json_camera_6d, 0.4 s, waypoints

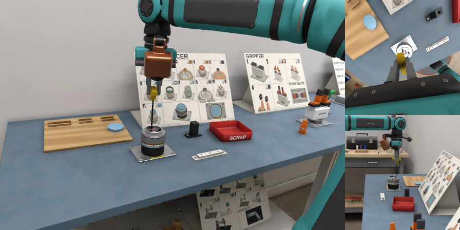R -55 -72 734, -8 93 37, 99 2 17, 17. Camera 1258, 8 -93 -37
{"arm": {"position": [-0.055, -0.072, 0.734], "rotation": [-0.146, -0.375, 0.915, 0.986, 0.019, 0.165], "gripper": 0.017}}

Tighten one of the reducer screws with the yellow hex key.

{"arm": {"position": [-0.055, -0.068, 0.736], "rotation": [-0.145, -0.375, 0.916, 0.986, 0.020, 0.164], "gripper": 0.000}}
